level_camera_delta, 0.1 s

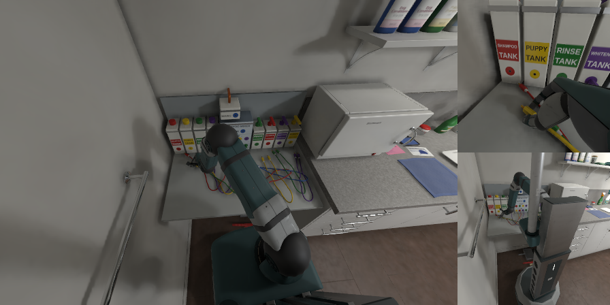R -236 795 588, -61 79 7, 8 -3 100, 7, tips 15 32 125, 15 63 126, 6 43 74. Base. Head -10 49. Camera 1661, 0 76 65, 100 0 0

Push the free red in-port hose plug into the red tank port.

R500500500500500500493t501508498i501494498m500500498 B500500500 E499500
